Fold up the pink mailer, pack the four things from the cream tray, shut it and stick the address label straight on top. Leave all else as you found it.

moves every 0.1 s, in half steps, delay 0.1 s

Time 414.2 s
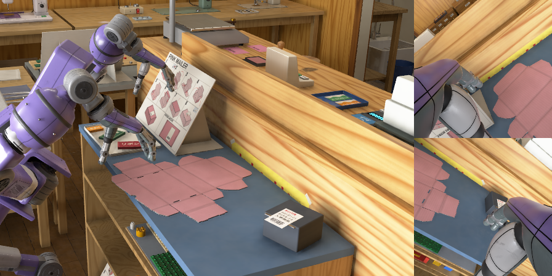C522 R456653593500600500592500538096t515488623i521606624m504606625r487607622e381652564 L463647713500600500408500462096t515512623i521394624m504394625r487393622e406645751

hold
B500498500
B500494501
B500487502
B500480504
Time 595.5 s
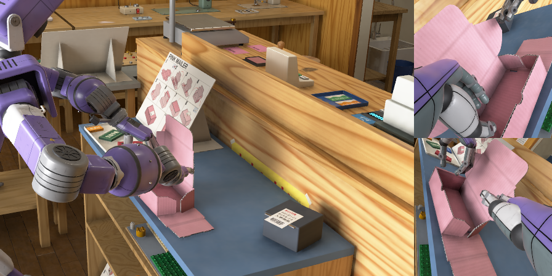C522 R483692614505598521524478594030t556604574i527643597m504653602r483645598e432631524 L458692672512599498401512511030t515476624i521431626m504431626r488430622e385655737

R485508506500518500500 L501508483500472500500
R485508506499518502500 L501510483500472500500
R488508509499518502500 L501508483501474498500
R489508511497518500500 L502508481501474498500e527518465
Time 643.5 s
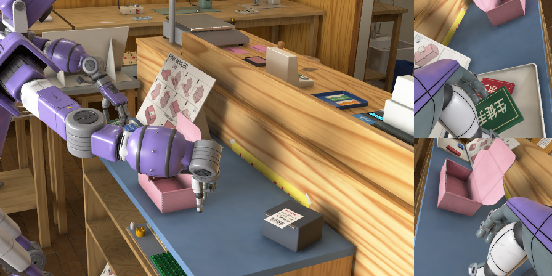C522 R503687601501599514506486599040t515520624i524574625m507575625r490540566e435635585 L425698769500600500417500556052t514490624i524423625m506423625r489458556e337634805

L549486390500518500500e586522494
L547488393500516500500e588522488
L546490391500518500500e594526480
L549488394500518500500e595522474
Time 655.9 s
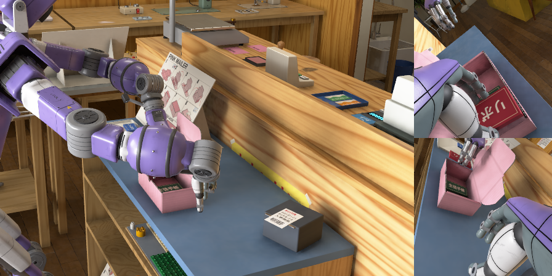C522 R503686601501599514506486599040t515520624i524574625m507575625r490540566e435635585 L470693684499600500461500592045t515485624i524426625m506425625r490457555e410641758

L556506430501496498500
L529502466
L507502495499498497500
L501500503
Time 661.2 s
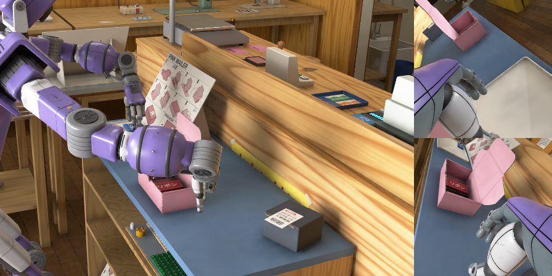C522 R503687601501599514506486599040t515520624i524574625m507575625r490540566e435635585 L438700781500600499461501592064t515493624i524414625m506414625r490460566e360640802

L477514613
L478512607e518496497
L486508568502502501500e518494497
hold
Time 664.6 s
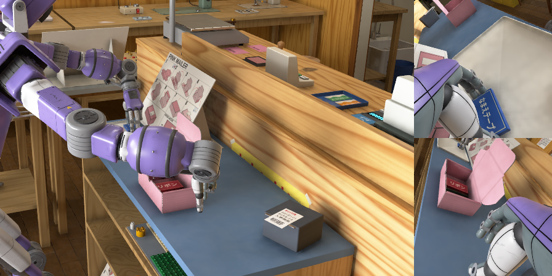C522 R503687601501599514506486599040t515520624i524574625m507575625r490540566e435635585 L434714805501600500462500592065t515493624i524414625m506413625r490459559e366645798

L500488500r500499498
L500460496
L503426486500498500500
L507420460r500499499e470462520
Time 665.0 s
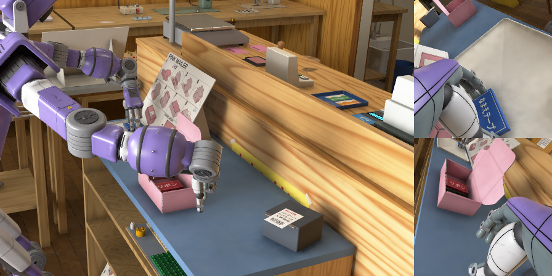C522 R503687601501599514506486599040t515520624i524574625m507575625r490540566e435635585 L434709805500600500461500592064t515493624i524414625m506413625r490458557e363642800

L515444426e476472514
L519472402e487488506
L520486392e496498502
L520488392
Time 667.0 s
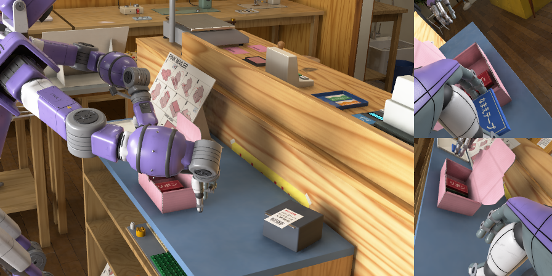C522 R503687601501599514506486599040t515520624i524574625m507575625r490540566e435635585 L458692700499600500459500591064t515493624i524414625m506413625r490457556e401641773

L566506413
L568506412e553496399
L569506415e547492393
L555504435501498498500
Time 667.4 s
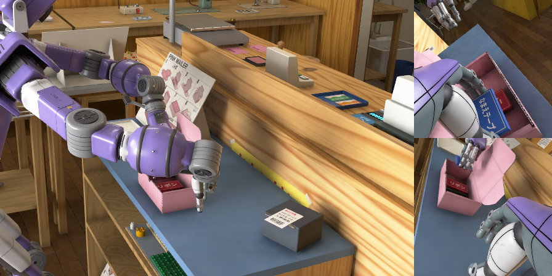C522 R503687601501599514506486599040t515520624i524574625m507575625r490540566e435635585 L472693681499600500459500591064t515493624i524414625m506413625r490457556e413640752

L528502467
L508500493
hold
hold
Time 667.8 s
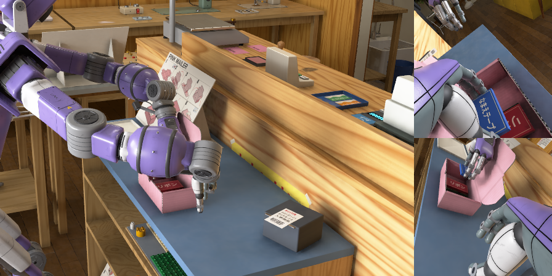C522 R503687601501599514506486599040t515520624i524574625m507575625r490540566e435635585 L477693675500600500458499591064t515493624i524414625m506413625r490457556e414640746

hold
L501526498
L501550498
L500564500
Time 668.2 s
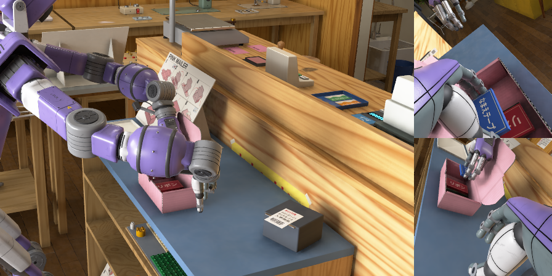C522 R503687601501599514506486599040t515520624i524574625m507575625r490540566e435635585 L477697674500600500458500591064t515493624i524414625m506413625r490457556e414643745

L500562500
L500544500
L500526500
L500516500
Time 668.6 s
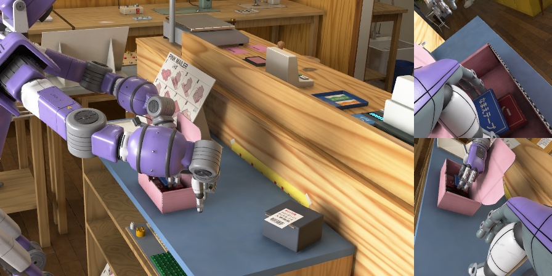C522 R503687601501599514506486599040t515520624i524574625m507575625r490540566e435635585 L477707674500600500459500591064t515493624i524414625m506413625r490457556e413648742

L500514500
L500508500
L500504500
hold
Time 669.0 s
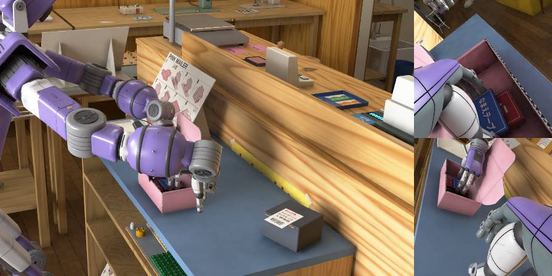C522 R503687601501599514506486599040t515520624i524574625m507575625r490540566e435635585 L477710674500600500458500591065t515493624i524414625m506413625r490457556e412649742

hold
Lt501477498i499512500m500511499
Lt500499500i500500501m500501500
Lt500501500i500499500m500499500
Lt500501500i500499500m500499500
Lt500501500i500498500m500498500
Lt500501500i500498500m500498500
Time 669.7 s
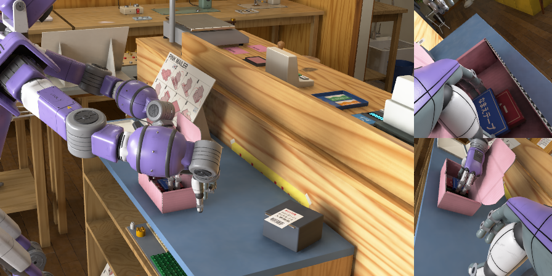C522 R503687601501599514506486599040t515520624i524574625m507575625r490540566e435635585 L477710674500600500458500591071t515497624i524411625m506411625r490457556e412649742

Lt500508500i500492500m500492500r500502504
Lt500508500i500491500m500490500r500501505
Lt500505500i500494500m500493500r500501505
Li500500499m500499500r500501505
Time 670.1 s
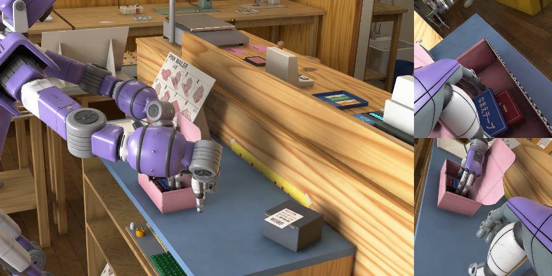C522 R503687601501599514506486599040t515520624i524574625m507575625r490540566e435635585 L477710675500600500458500591088t515504624i524402626m506402625r490458561e412649742

Lt500499500i500502500m500502500r500501505
Lr500501504
L500474500
L500432500e510462522
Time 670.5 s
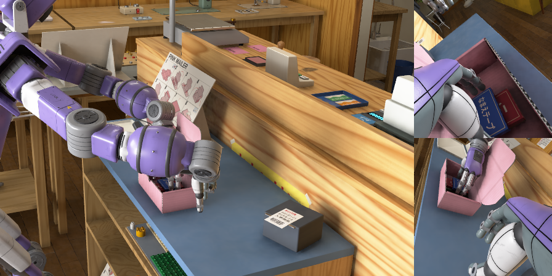C522 R503687601501599514506486599040t515520624i524574625m507575625r490540566e435635585 L477708674500600500458500591085t515503624i524404625m506403625r490460566e412649742

L490408513e509450544
L473412535e495454569
L455436559500498500500e478470591
L440470576499496502500e461488600
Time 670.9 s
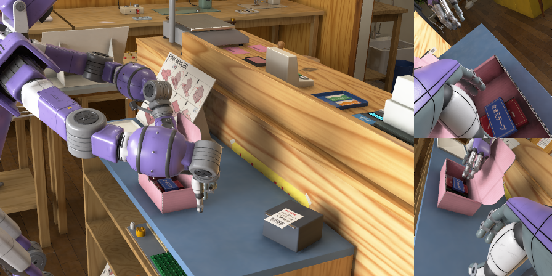C522 R503686601501599514506486599040t515520624i524574625m507575625r490540566e435635585 L473691681501600501458500591085t515503624i524404626m506403625r490460566e412640755

L432494588e447500606
L431502589499498502500e439502599
L430506591499496502500e433502593
L431508592e425502586
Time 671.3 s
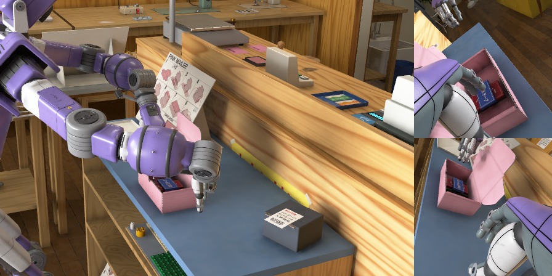C522 R503687601501599514506486599040t515520624i524574625m507575625r490540566e435635585 L459691699501600500455501590085t515503624i524404626m506403625r490460566e400639776

L435510594501498503500e423500578
L438510596501498503500e418498571
L440512597e414498566
L443512596499498502500e409498559
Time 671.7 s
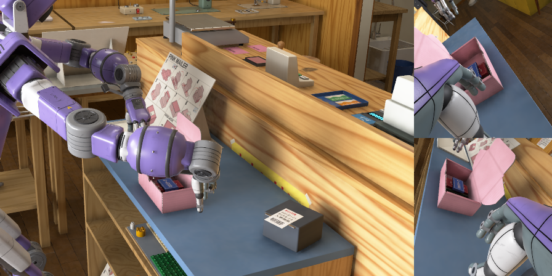C522 R503687601501599514506486599040t515520624i524574625m507575625r490540566e435635585 L446692718501600500454500589085t515503624i524404626m506403625r490460566e383639791

L442516598499496502500e406496552
L445514597e408490544
L445514597502498501500
L445512597502498501500
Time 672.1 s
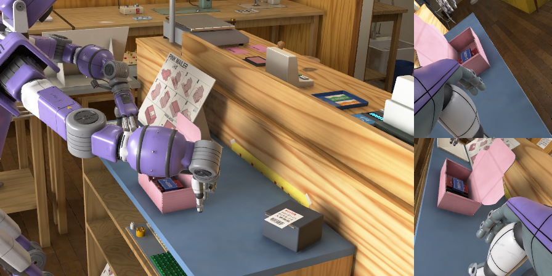C522 R503687601501599514506486599040t515520624i524574625m507575625r490540566e435635585 L434695738501600500452501588085t515503624i524404626m506403625r490460566e364638801

L442512598
L443514596499498502500
L445514597
L446512596502496501500
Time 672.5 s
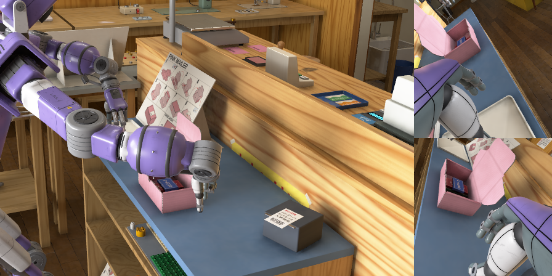C522 R503687601501599514506486599040t515520624i524574625m507575625r490540566e435635585 L423698759500600499451501587085t515503624i524404626m506403625r490460566e345635805

L445512597e431474504
L445512597
L446512596499498502500
L443514596499496502500
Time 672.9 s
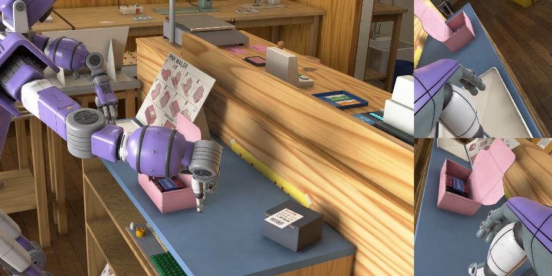C522 R503687601501599514506486599040t515520624i524574625m507575625r490540566e435635585 L411700779500600500449500586085t515503624i524404626m506403625r490460566e332631805

L446512596
L446512596
L456510576502498501500
L478504538
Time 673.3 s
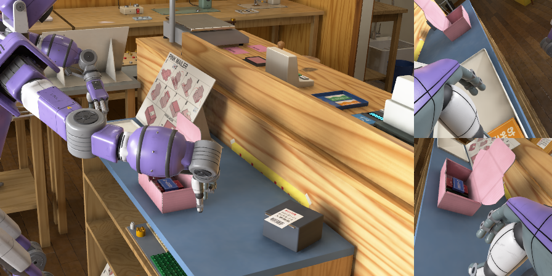C522 R503687601501599514506486599040t515520624i524574625m507575625r490540566e435635585 L401702798500600500448500585085t515503624i524404626m506403625r490460566e324629804

L495502509
hold
hold
hold
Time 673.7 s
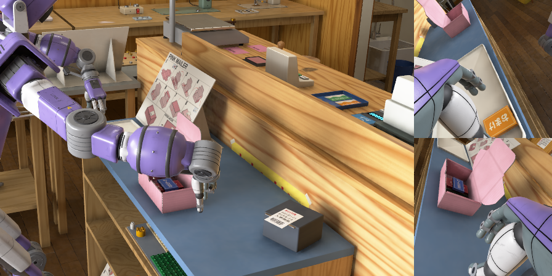C522 R503687601501599514506486599040t515520624i524574625m507575625r490540566e435635585 L400703799500600500447500585085t515503624i524404626m506403625r490460566e324629804

L501506498t500497500i500502500m500503500
L503510499t500491500i500508500m500509500
L502514501t500487500i500511500m500512500
L500514500t500488500i500511500m500512500
L500514500t500489500i500511500m500510500
